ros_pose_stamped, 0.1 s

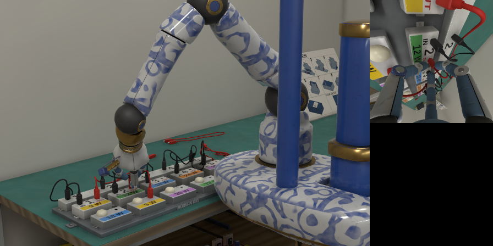R 348 295 75, 48 -36 -80, 72 -36 60, 18, tips 0 -18 146, 15 8 146, -15 8 146. Base. Camera -845 1216 599, 71 -66 -24, -69 -73 -2
pose: {position: {x: 0.3485, y: 0.2947, z: 0.0750}, orientation: {x: 0.815, y: 0.483, z: 0.123, w: 0.295}}
gripper: {position: 0.0184}
thumb: {thumb_x: 0.0000, thumb_y: -0.0176, thumb_z: 0.1463}
index: {index_x: 0.0152, index_y: 0.0082, index_z: 0.1462}
middle: {middle_x: -0.0148, middle_y: 0.0079, middle_z: 0.1459}
base: {forward: 0.0000, left: 0.0000, turn_left: 0.000}

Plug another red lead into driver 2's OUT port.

pose: {position: {x: 0.3456, y: 0.2999, z: 0.1027}, orientation: {x: 0.794, y: 0.518, z: 0.100, w: 0.302}}
gripper: {position: 0.0257}
thumb: {thumb_x: 0.0000, thumb_y: -0.0203, thumb_z: 0.1469}
index: {index_x: 0.0172, index_y: 0.0102, index_z: 0.1472}
middle: {middle_x: -0.0178, middle_y: 0.0109, middle_z: 0.1469}
